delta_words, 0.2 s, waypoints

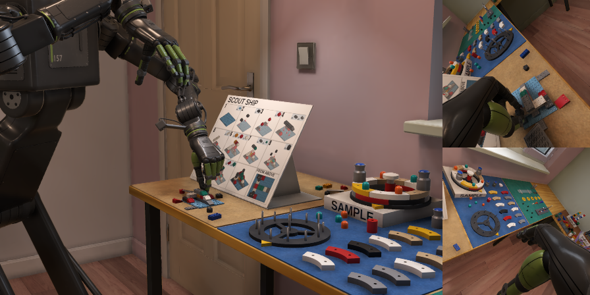R -132 69 1257, 0 100 0, 91 0 -42, 96, tips 15 -12 123, 21 106 124, 4 106 125, -13 107 122, -28 104 102. L -50 378 1535, 0 100 1, -55 -1 84, 3, tips 14 -35 124, 15 -61 125, 7 -45 63, -10 -43 56, -22 -41 51. Base. Camera 416, 0 17 98, 100 1 0

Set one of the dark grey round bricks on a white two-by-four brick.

R right 0 L right 2 down 1 ccw 3 close 3t501487495i502514496m500500500r500500500l501501501 B500500500
